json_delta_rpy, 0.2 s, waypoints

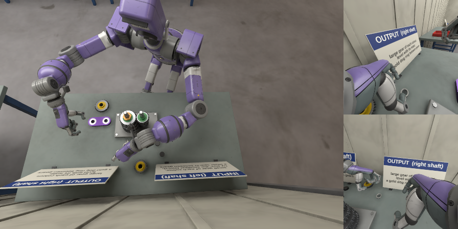R 642 -149 172, -12 47 -87, 97 26 0, 35, tips 15 12 111, 15 81 112, 6 44 74, -10 40 66. L 672 44 86, -12 -47 -88, -97 24 0, 27, tips 16 -18 107, 17 -76 108, 6 -43 74, -10 -40 66. Base. Camera 711 290 944, -35 -8 -93, -36 93 6

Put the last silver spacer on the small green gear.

{"right": {"position": {"x": 0.2, "y": 0.1, "z": -0.1}, "thumb": {"thumb_x": -0.1, "thumb_y": 0.0, "thumb_z": 0.0}, "index": {"index_x": 0.2, "index_y": 0.0, "index_z": -0.3}, "middle": {"middle_x": 0.0, "middle_y": 0.1, "middle_z": -0.3}, "ring": {"ring_x": 0.0, "ring_y": 0.0, "ring_z": 0.1}}, "left": {"position": {"x": 7.5, "y": 4.0, "z": -14.5}, "thumb": {"thumb_x": 0.1, "thumb_y": -0.1, "thumb_z": 0.0}, "index": {"index_x": 0.0, "index_y": 0.1, "index_z": 0.0}, "middle": {"middle_x": 0.0, "middle_y": 0.2, "middle_z": -0.7}, "ring": {"ring_x": 0.0, "ring_y": 0.2, "ring_z": -0.1}}, "base": {"forward": 0.0, "left": -0.1, "turn_left": 0.0}}
